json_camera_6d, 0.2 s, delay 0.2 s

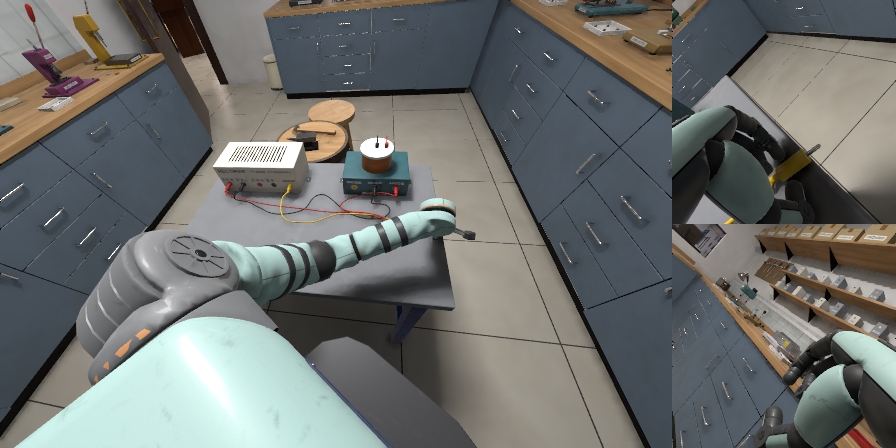R 582 194 286, 40 3 92, 50 -84 -19, 14, tips 14 21 91, 14 58 92, 6 36 62. L 305 20 686, 22 61 76, -30 78 -55, 14, tips 14 -21 90, 14 -58 91, 5 -37 62. Base. Head 40 47. Camera 589, -9 -60 -80
{"right": {"position": [0.582, 0.194, 0.286], "rotation": [-0.767, -0.537, 0.351, 0.503, -0.843, -0.190], "gripper": 0.014, "thumb": [0.014, 0.021, 0.091], "index": [0.014, 0.058, 0.092], "middle": [0.006, 0.036, 0.062]}, "left": {"position": [0.305, 0.020, 0.686], "rotation": [0.928, 0.113, -0.355, -0.304, 0.781, -0.545], "gripper": 0.014, "thumb": [0.014, -0.021, 0.090], "index": [0.014, -0.058, 0.091], "middle": [0.005, -0.037, 0.062]}, "base": [0.000, 0.000, 0.000], "head": [0.700, 0.821]}

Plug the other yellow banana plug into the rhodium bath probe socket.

{"right": {"position": [0.583, 0.194, 0.286], "rotation": [-0.767, -0.537, 0.352, 0.503, -0.843, -0.190], "gripper": 0.014, "thumb": [0.014, 0.020, 0.091], "index": [0.014, 0.058, 0.092], "middle": [0.006, 0.036, 0.062]}, "left": {"position": [0.306, 0.020, 0.686], "rotation": [0.928, 0.113, -0.356, -0.304, 0.781, -0.545], "gripper": 0.007, "thumb": [0.014, -0.025, 0.090], "index": [0.014, -0.053, 0.091], "middle": [0.005, -0.037, 0.062]}, "base": [0.000, 0.000, 0.000], "head": [0.698, 0.821]}
